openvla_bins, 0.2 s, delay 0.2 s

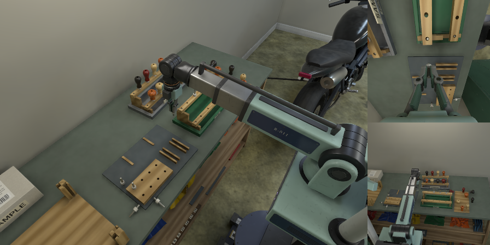R -48 -63 1024, 0 68 73, 82 42 -40, 7. Base. Camera 1732, -1 -68 -74

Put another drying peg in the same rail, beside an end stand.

143 112 142 128 128 128 0 128 128 128
